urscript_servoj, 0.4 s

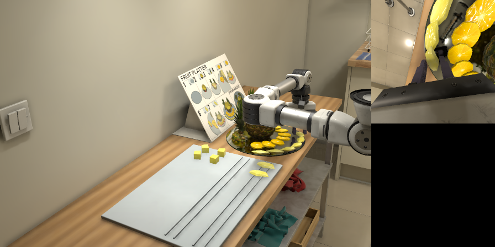R joints 2 89 87 100 86 97 135, 543 -385 24, -7 10 -99, 84 54 -1, 32. Torso joints 617. Base. Camera 128 1129 718, 50 -78 -39, -85 -52 -4
servoj([0.0336, 1.5459, 1.5266, 1.7467, 1.4985, 1.6992, 2.3548])
rq_move(180)
set_torso([0.617])
set_base([0.000, 0.000, 0.0000])

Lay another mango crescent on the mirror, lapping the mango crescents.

servoj([-0.1100, 1.6266, 1.4654, 1.8835, 1.4007, 1.7147, 2.2029])
rq_move(170)
set_torso([0.606])
